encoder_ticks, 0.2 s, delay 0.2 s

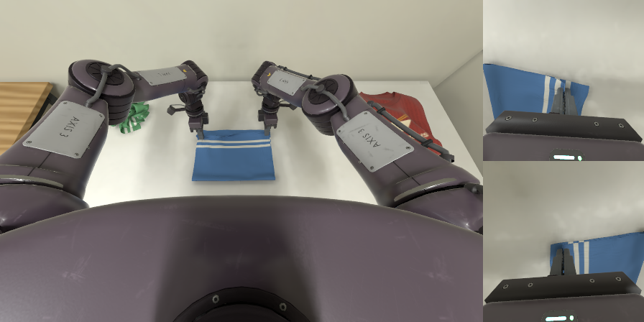R joints 74 -6 -134 24 -65 37 37, 559 -112 822, -21 -1 -98, -98 -5 21, 2. L joints 79 10 -126 43 -65 27 42, 538 178 824, -24 -1 -97, 97 5 -24, 2. Torso joints 821. Base. Head 0 66. Camera 117 1 1508, 40 0 -92, 0 -100 0
2895,1976,529,2324,1303,2464,2469,2,2945,2158,612,2542,1305,2358,2526,2,821,0,0,2048,2049,2799

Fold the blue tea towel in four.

2910,2016,592,2386,1311,2377,2476,0,2926,2102,570,2433,1301,2423,2492,0,821,0,0,2048,2049,2799
